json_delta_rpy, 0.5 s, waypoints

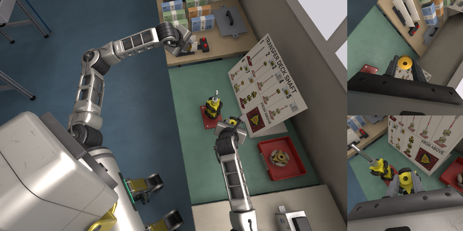R 573 64 190, 62 44 -65, 58 -82 0, 31. L 584 443 308, 57 23 -79, 79 13 60, 35. Base. Camera 237 -134 958, 16 42 -89, 86 -50 -8

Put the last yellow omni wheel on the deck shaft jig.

{"right": {"position": {"x": 3.9, "y": 45.5, "z": 119.3}, "rotation": {"roll": -0.1, "pitch": 0.1, "yaw": 1.0}, "grip": 0.20}, "left": {"position": {"x": -0.2, "y": -0.1, "z": 0.4}, "grip": 0.23}, "base": {"forward": -0.4, "left": 0.1, "turn_left": 0.0}}
